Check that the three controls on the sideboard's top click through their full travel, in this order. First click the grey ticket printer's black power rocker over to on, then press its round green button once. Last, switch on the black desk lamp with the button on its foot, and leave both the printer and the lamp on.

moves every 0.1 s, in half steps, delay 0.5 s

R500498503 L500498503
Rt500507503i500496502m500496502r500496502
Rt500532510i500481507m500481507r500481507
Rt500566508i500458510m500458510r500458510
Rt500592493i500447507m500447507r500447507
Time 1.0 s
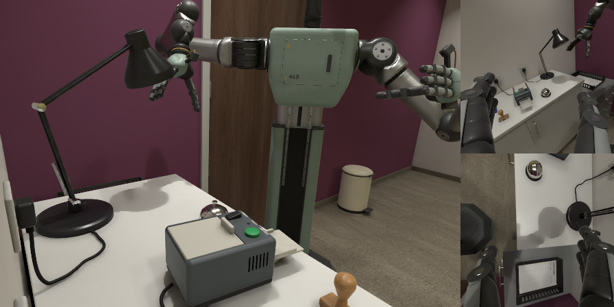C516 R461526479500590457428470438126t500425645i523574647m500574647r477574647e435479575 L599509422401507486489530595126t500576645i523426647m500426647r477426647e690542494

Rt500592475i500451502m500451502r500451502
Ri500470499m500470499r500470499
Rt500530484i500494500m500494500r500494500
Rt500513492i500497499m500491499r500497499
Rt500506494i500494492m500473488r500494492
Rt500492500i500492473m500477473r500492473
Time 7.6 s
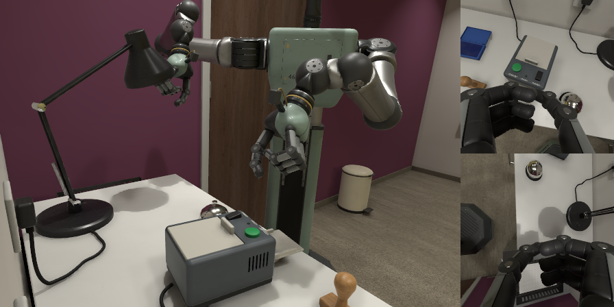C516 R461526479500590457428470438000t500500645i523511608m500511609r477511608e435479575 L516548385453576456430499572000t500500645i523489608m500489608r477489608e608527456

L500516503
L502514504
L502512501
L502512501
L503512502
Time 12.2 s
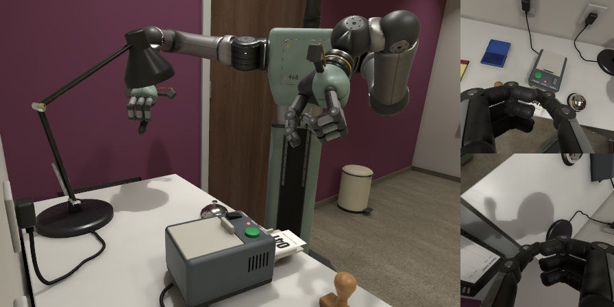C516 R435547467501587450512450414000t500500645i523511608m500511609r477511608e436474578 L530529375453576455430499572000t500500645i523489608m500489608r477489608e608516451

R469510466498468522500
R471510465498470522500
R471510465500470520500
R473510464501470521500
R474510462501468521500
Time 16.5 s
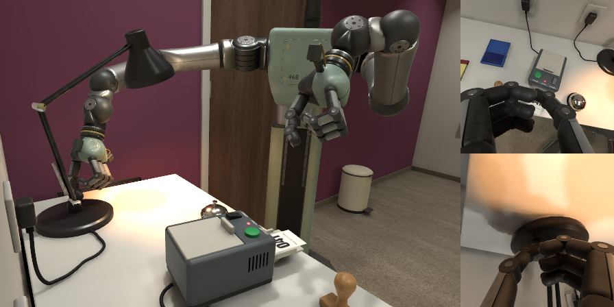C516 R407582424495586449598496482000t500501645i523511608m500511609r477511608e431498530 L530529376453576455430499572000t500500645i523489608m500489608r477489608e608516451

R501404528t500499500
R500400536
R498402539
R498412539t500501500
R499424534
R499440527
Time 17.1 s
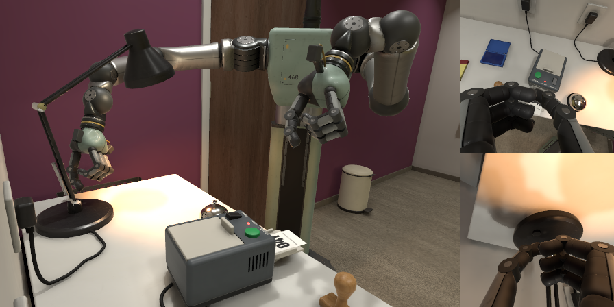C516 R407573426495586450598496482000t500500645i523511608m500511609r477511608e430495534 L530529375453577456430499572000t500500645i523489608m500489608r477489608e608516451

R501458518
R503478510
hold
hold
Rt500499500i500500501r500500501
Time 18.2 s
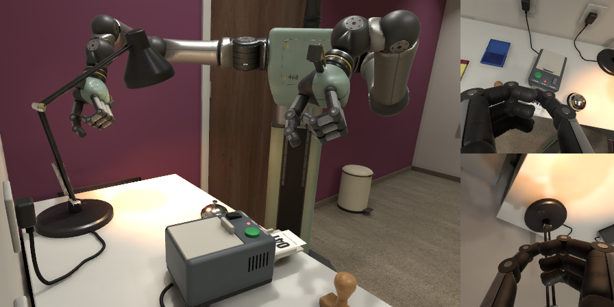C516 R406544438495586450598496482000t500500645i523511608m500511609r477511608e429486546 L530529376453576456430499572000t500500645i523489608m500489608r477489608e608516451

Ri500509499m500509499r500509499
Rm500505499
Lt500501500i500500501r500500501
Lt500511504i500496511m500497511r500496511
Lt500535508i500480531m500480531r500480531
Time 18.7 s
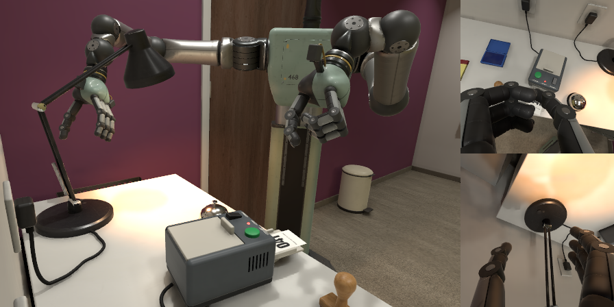C516 R406544438495586450598496482108t500440650i523565648m500565648r477565648e429486546 L530529376453576456430499572000t500500645i523489608m500489608r477489608e608516451

Lt500557505i500454537m500454537r500454537
Lt500565497i500444526m500445526r500444526
Lt500548493i500459509m500460509r500459509
Lt500530492i500481500r500481500
Li500491498m500491498r500491498
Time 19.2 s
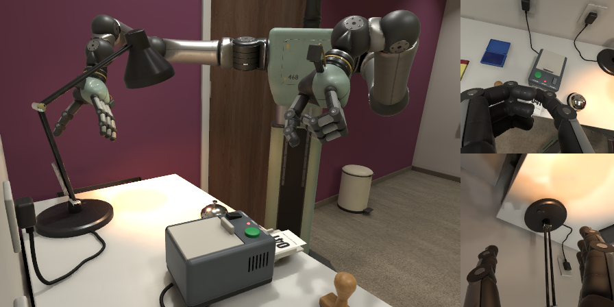C516 R406544438495586450598496482126t500425645i523574647m500574647r477574647e429486546 L530529376453576456430499572000t500504647i523488615m500487615r477488615e608516451

hold
hold
hold
hold
hold
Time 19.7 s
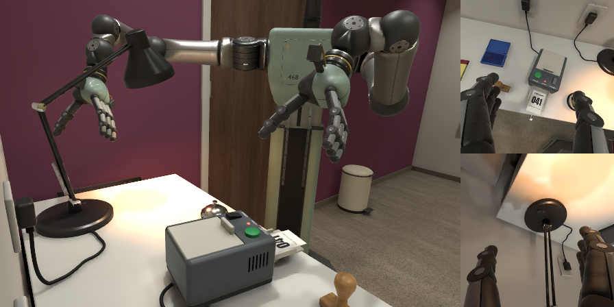C516 R406544438495586450598496482126t500424645i523574647m500574647r477574647e429486546 L530529376453576456430499572123t500572647i523431648m500431648r477431648e608516451

hold
hold
hold
hold
hold
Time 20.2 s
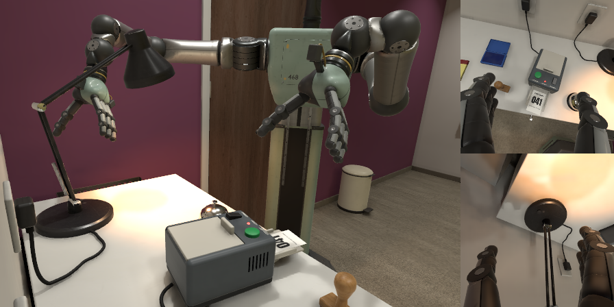C516 R406544438495586450598496482126t500424645i523574647m500574647r477574647e429486546 L530529376453576456430499572126t500576645i523426646m500426646r477426646e608516451

hold
hold
hold
hold
hold
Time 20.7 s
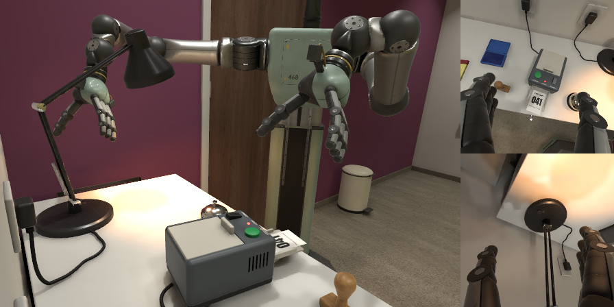C516 R406544438495586450598496482126t500424645i523574647m500574647r477574647e429486546 L530529376453576456430499572126t500576645i523426646m500426646r477426646e608516451

done
